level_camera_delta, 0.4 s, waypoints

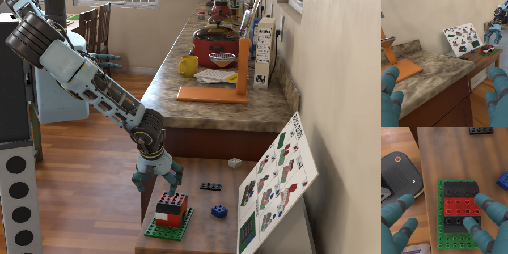R -65 576 1119, 11 89 45, 98 -1 -21, 77, tips 18 -47 131, 19 46 131, -19 35 134, -19 -46 132. L -324 440 1843, 75 7 -65, -65 21 -73, 112, tips 19 66 131, 19 -66 131, -19 -66 131, -19 66 131. Base. Camera 682, 1 35 94, 100 -3 0

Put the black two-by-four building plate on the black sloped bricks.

R527498495501500501501t500499500i500500500m500512497r500500500 L501500499500500500500 B500500500
